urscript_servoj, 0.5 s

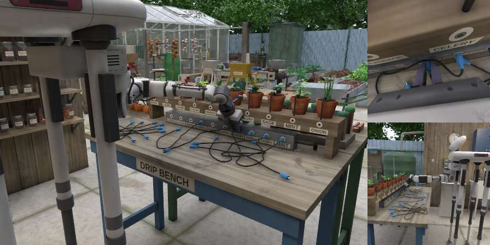R joints -42 89 94 105 -55 -73 -71, 850 -92 53, 57 1 -82, 2 -100 0, 12. Torso joints 608. Base. Camera -272 -782 438, 71 65 -26, 67 -74 -1
servoj([-0.7261, 1.5577, 1.6422, 1.8396, -0.9670, -1.2724, -1.2427])
rq_move(226)
set_torso([0.608])
set_base([0.000, 0.000, 0.0000])

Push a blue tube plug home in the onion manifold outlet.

servoj([-0.7270, 1.5581, 1.6428, 1.8419, -0.9664, -1.2760, -1.2468])
rq_move(182)
set_base([0.000, 0.000, 0.0003])
